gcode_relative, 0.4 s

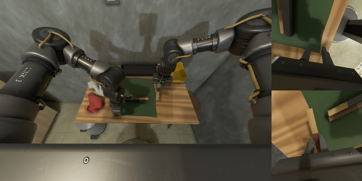R 497 -158 84, 0 0 -100, 23 97 0, 19. L 353 96 49, 0 0 -100, -100 2 0, 34. Base. Head 0 55. Camera 122 0 601, 57 0 -82, 0 -100 0

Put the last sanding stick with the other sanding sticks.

T1 G91 G1 X-4.8 Y28.3 Z0.2 A0.0 B0.0 C-14.4 S0.0
T2 G91 G1 X-0.4 Y2.5 Z-5.9
